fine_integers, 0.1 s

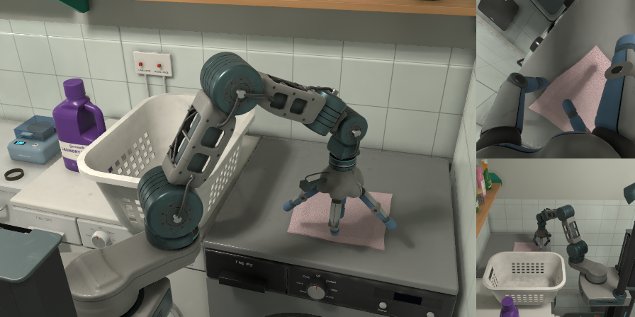R 443 -406 67, 2 0 -100, 100 -3 2, 45, tips 0 -32 157, 124 0 138, 0 32 158, -124 0 138. Camera -529 -492 811, 81 28 -51, 31 -95 -3
44338,-40645,6686,22401,21800,221,4499,0,-3185,15744,12381,0,13829,0,3215,15767,-12376,0,13833

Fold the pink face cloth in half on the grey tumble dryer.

44339,-40659,5024,22391,21804,219,4549,0,-3227,15730,12414,0,13798,0,3251,15697,-12409,0,13802
